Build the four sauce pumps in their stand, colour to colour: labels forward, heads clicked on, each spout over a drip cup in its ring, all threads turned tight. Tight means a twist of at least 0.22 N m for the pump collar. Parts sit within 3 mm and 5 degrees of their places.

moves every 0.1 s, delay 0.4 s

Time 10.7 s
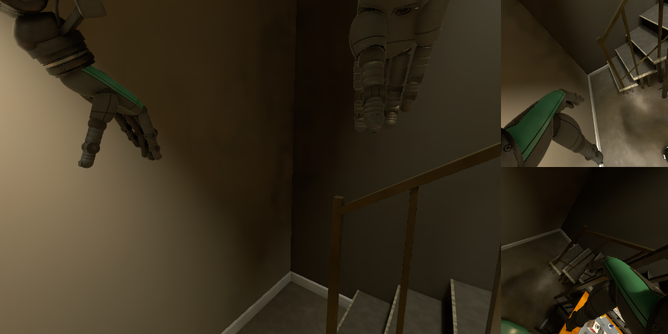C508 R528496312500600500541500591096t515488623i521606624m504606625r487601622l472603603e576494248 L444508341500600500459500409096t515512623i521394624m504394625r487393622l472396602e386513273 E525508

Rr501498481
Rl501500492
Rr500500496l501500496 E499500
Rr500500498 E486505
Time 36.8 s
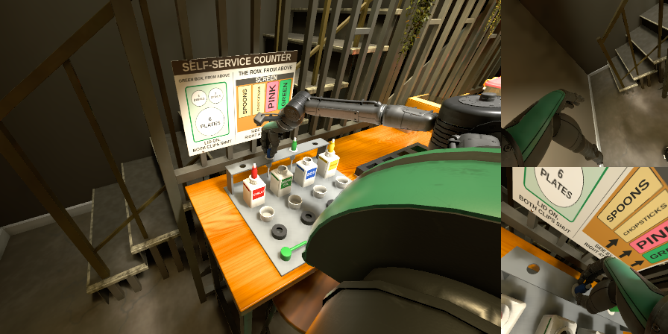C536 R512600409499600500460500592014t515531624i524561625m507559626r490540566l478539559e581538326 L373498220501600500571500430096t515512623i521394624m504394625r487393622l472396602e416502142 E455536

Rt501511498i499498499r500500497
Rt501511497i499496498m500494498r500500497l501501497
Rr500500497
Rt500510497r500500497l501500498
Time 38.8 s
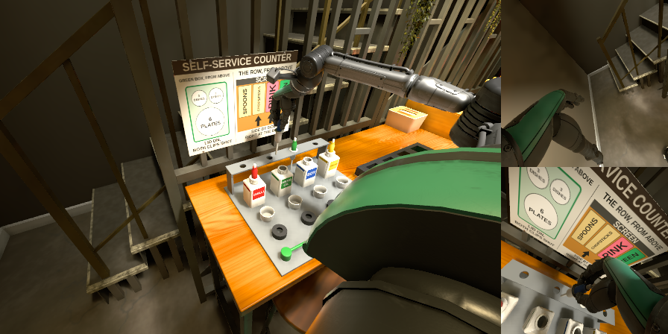C536 R521573408499600500460499592010t515533624i524559625m506557626r490542556l478542551e587531321 L373498220501600500571500430096t515512623i521394624m504394625r487393622l472396602e417502142 E455536

R517506498
R508505499
Rt499513496i499495498
hold
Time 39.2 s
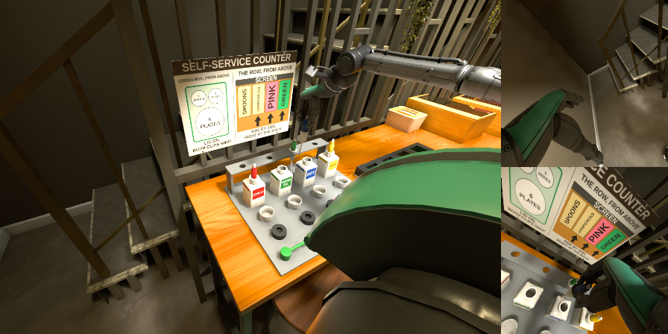C536 R540572405497600501460497592010t515532624i523558625m506557626r489543556l478542551e594524309 L373498220500600500571500430096t515512623i521394624m504394625r487393622l472396602e416502142 E455536

Rm500492496
R500500500t500514496
R499506500500500499500m500491496
R499514500500500498500
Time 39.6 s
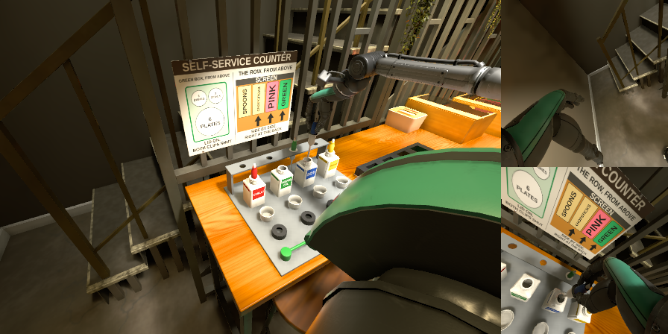C536 R545574405496600501460497592010t515533624i523558625m506557626r489543556l478542551e596523307 L373498220501600500571500430096t515512623i521394624m504394625r487393622l472396602e416502142 E455536

R499524500
R500531500
R500535500
R500535500
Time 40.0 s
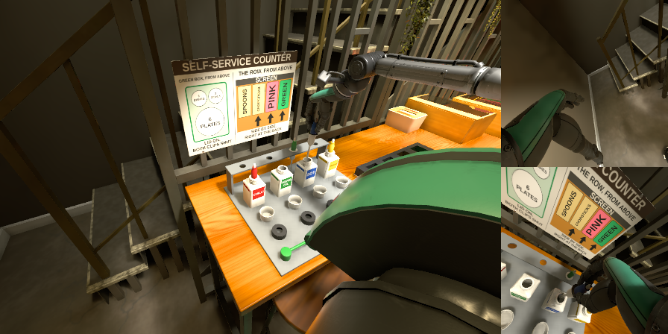C536 R545575405498600501460498592010t515532624i523558625m507557626r489543556l478542551e595523307 L373498220500600500571500430096t515512623i521394624m504394625r487393622l472396602e416502142 E455536

R500530500
R501523500t500511497i499496499m499493497
R500515500t500504499i500499500m500498499
R500509499t500499500i500501500m500501500
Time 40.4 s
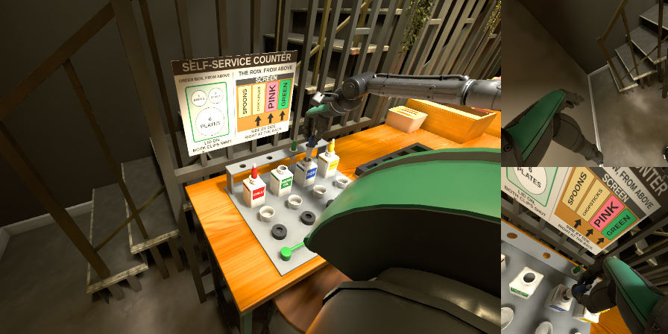C536 R545587405498600501460498592010t515532624i523558625m507557626r489543556l478542551e595524309 L373498220501600500571500430096t515512623i521394624m504394625r487393622l472396602e416502142 E455536

R500505499t500499500i500501500m500501500
Rt500498500i500502500m500502500
Rt500498500i500503500m500502500
Rt500495500i500506500m500507500r500499501l500499501
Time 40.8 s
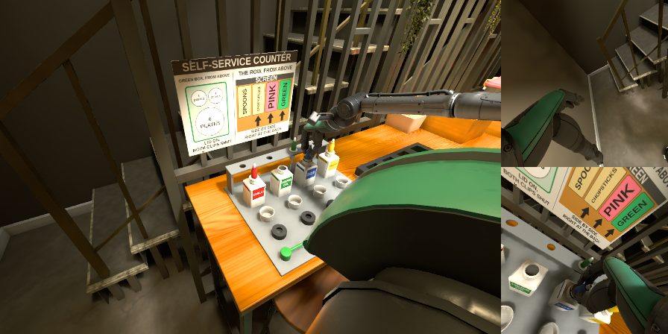C536 R545597405498600501460498592011t515532624i524559625m507557626r489543556l478542551e594525311 L373498220501600500571500430096t515512623i521394624m504394625r487393622l472396602e416502142 E455536

Rt500496500m500507500r501497503l500500503
R500495500t500499500r500498506l501498505
R500487500t501502500i500499500m500500499r500499504l501499503
R499478502t501498500i500503500m500503500r500500503l501498504
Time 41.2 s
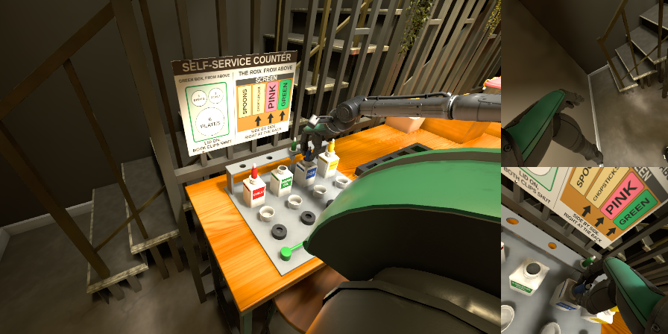C536 R545599405498600501460498592015t515530625i524561625m507560626r489543556l478542551e594525311 L373498220501600500571500430096t515512623i521394624m504394625r487393622l472396602e416502142 E455536

R497470506499500500500i500504500r500500502
R492471514t500497500r500500502l501499503
R486479524r500500502l500500502
R483491531r500500502
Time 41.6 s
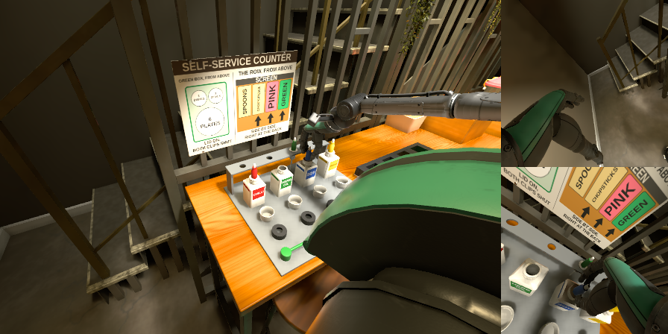C536 R545595405498600502460498592023t515527625i524565625m507566625r490540561l478540556e594524310 L373498220501600500571500430096t515512623i521394624m504394625r487393622l472396602e416502142 E455536

R482501533499500499500r500500502
R485508527
R491511516
R496508507
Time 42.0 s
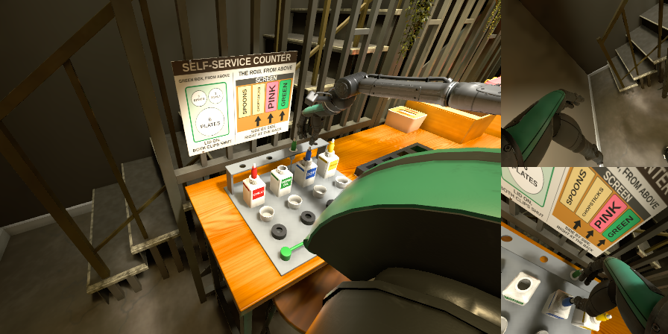C536 R542585411498600501460499592029t515524625i524569626m507569626r490540564l479539559e592527314 L373498219500600500571500430096t515512623i521394624m504394625r487393622l472396602e416502142 E455536

hold
hold
hold
R500502501
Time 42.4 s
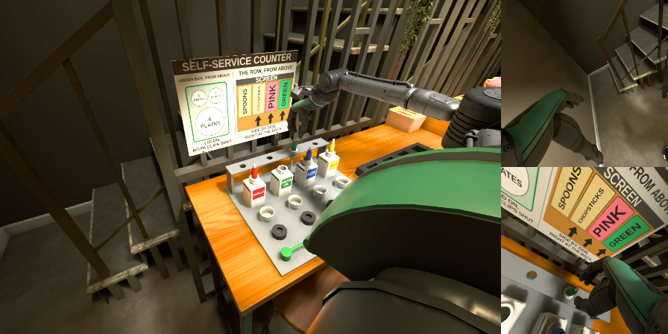C536 R536588421499600499460501592030t515524625i524569626m507569626r490540566l478539559e584535324 L373498220501600500571500430096t515512623i521394624m504394625r487393622l472396602e417502141 E455536

R501509501
R501516500
R501520499501500500500
R500520499t500504500i500497500m499496500
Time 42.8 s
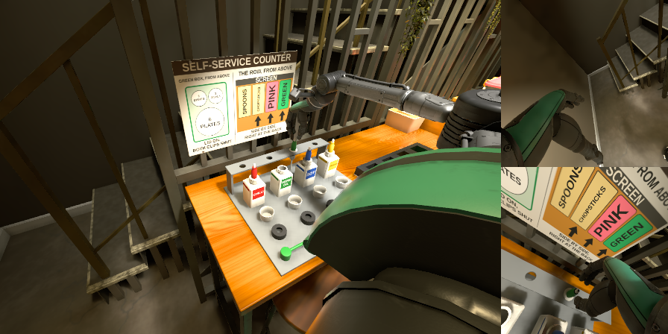C536 R535588422499600500460500592030t515524625i524569626m507569626r490540566l478539559e583536325 L373498220500600500571500430096t515512623i521394624m504394625r487393622l472396602e416502142 E455536

R500517499t500506500i500495500m499494500
R499512500i500494500m500494500
R499506500t500505500i500494500m500494500
R500502500t500505500i500494500m500494500
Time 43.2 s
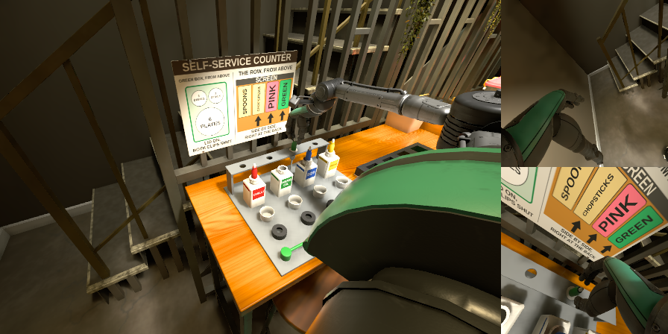C536 R535594422499600500460500592030t515524625i524569626m507569626r490540566l478539559e583536325 L373498220501600500571500430096t515512623i521394624m504394625r487393622l472396602e416502142 E455536

Rt500505500i500494500m500494499
Rt500500499i500494500m500493499
Rt500503499i500498499m500497499
Rt501510497i499497498m500496498r500501499l501500499
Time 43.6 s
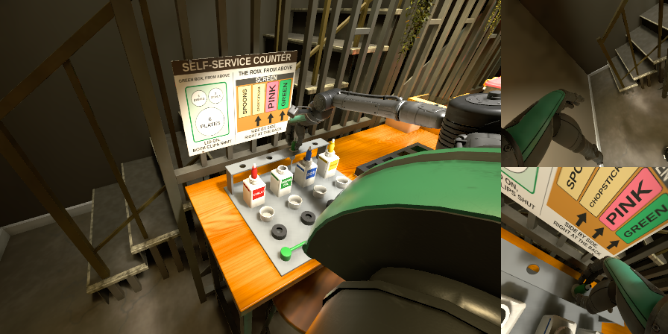C536 R535600422499600501460499592017t515530625i524563626m506562626r490540566l478539559e583537325 L373498220501600500571500430096t515512623i521394624m504394625r487393622l472396602e416502142 E455536

Rt501517495i499496498m500495497r500500497l501500497
R500496500t501517495i499494498m499493497
R500491500m499493496r500500497l501500497
R500482500m499492496r500500497l501500498
